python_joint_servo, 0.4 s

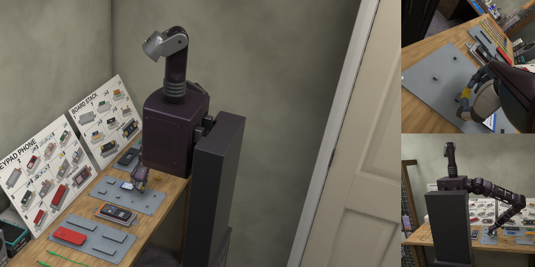R joints 21 67 -77 96 108 -31 -97, 254 -241 875, 3 -1 -100, -4 100 -1, 11, tips 14 22 91, 15 54 92, 6 37 61, -9 34 54, -18 33 49. Torso joints 878. Base. Camera -373 1086 2077, 25 -81 -53, -93 -34 9
arm.servo_j([0.367, 1.169, -1.352, 1.683, 1.886, -0.534, -1.693])
arm.gripper.move(0.011)
arm.move_thumb(0.014, 0.022, 0.091)
arm.move_index(0.015, 0.054, 0.092)
arm.move_middle(0.006, 0.037, 0.061)
arm.move_ring(-0.009, 0.034, 0.054)
arm.move_little(-0.018, 0.033, 0.049)
torso.move(0.878)
base.move(0.000, 0.000, 0.000)

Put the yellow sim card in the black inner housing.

arm.servo_j([0.464, 1.143, -1.463, 1.787, 1.690, -0.476, -1.431])
arm.gripper.move(0.010)
arm.move_thumb(0.014, 0.022, 0.090)
arm.move_index(0.015, 0.053, 0.091)
arm.move_middle(0.006, 0.037, 0.060)
